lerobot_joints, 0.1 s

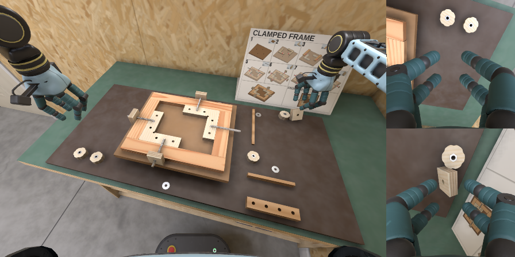R joints 96 43 -104 44 101 -86 -6, 594 -434 99, 0 0 -100, 100 10 0, 34, tips 19 -25 131, 19 25 131, -19 25 131, -19 -25 131. L joints 121 70 -110 104 102 -97 -57, 448 345 199, 0 0 -100, 0 100 0, 27, tips 19 21 131, 19 -21 131, -19 -21 131, -19 21 131. Torso joints 686. Base. Head 0 52. Camera 129 0 529, 61 0 -79, 0 -100 0
{"right_j1.pos": 95.5, "right_j2.pos": 43.2, "right_j3.pos": -104.3, "right_j4.pos": 43.5, "right_j5.pos": 100.6, "right_j6.pos": -85.7, "right_j7.pos": -6.2, "right_grip.pos": 30, "right_thumb_x.pos": 18.6, "right_thumb_y.pos": -24.8, "right_thumb_z.pos": 131.3, "right_index_x.pos": 18.6, "right_index_y.pos": 25.1, "right_index_z.pos": 130.8, "right_middle_x.pos": -18.6, "right_middle_y.pos": 24.7, "right_middle_z.pos": 130.7, "right_ring_x.pos": -18.6, "right_ring_y.pos": -24.9, "right_ring_z.pos": 130.8, "left_j1.pos": 121.3, "left_j2.pos": 70.0, "left_j3.pos": -110.0, "left_j4.pos": 103.8, "left_j5.pos": 102.3, "left_j6.pos": -97.0, "left_j7.pos": -57.2, "left_grip.pos": 24, "left_thumb_x.pos": 18.6, "left_thumb_y.pos": 21.4, "left_thumb_z.pos": 131.4, "left_index_x.pos": 18.6, "left_index_y.pos": -21.5, "left_index_z.pos": 130.6, "left_middle_x.pos": -18.6, "left_middle_y.pos": -21.4, "left_middle_z.pos": 131.1, "left_ring_x.pos": -18.6, "left_ring_y.pos": 21.2, "left_ring_z.pos": 130.8, "t1.pos": 685.8, "forward.pos": 0.0, "left.pos": 0.0, "turn_left.pos": 0.0, "pan.pos": 0.0, "tilt.pos": 52.0}

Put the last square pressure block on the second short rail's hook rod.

{"right_j1.pos": 92.4, "right_j2.pos": 43.0, "right_j3.pos": -103.9, "right_j4.pos": 43.5, "right_j5.pos": 100.4, "right_j6.pos": -82.9, "right_j7.pos": -8.0, "right_grip.pos": 30, "right_thumb_x.pos": 18.6, "right_thumb_y.pos": -24.8, "right_thumb_z.pos": 131.3, "right_index_x.pos": 18.6, "right_index_y.pos": 25.2, "right_index_z.pos": 130.7, "right_middle_x.pos": -18.6, "right_middle_y.pos": 24.8, "right_middle_z.pos": 130.6, "right_ring_x.pos": -18.6, "right_ring_y.pos": -25.0, "right_ring_z.pos": 130.7, "left_j1.pos": 121.3, "left_j2.pos": 69.9, "left_j3.pos": -110.0, "left_j4.pos": 103.7, "left_j5.pos": 102.3, "left_j6.pos": -97.0, "left_j7.pos": -57.2, "left_grip.pos": 24, "left_thumb_x.pos": 18.6, "left_thumb_y.pos": 21.3, "left_thumb_z.pos": 131.4, "left_index_x.pos": 18.6, "left_index_y.pos": -21.6, "left_index_z.pos": 130.5, "left_middle_x.pos": -18.6, "left_middle_y.pos": -21.0, "left_middle_z.pos": 131.0, "left_ring_x.pos": -18.6, "left_ring_y.pos": 21.2, "left_ring_z.pos": 130.8, "t1.pos": 685.8, "forward.pos": 0.0, "left.pos": 0.0, "turn_left.pos": 0.0, "pan.pos": 0.0, "tilt.pos": 52.0}
